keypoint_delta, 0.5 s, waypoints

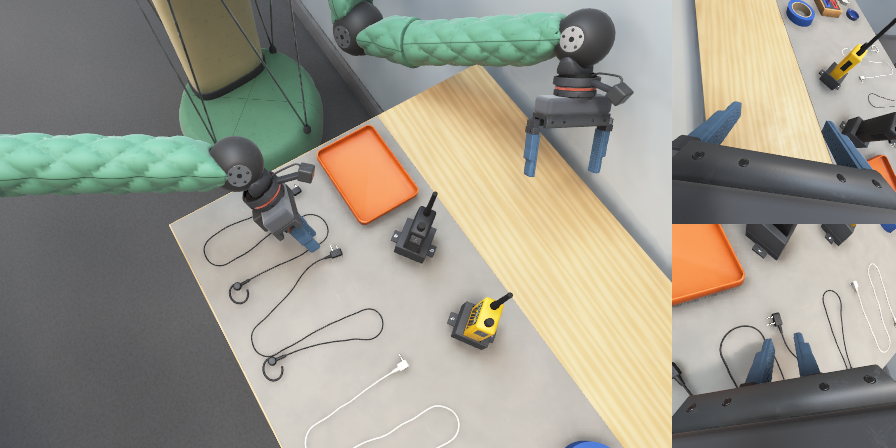R -57 838 294, 53 78 -33, 23 -50 -83, 28. L 386 747 392, 1 68 -73, -99 -10 -11, 110. Camera 901, -1 93 36, 100 1 0

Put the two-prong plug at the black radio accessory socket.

R530497482457520518462537522 L500500500500501499500501499
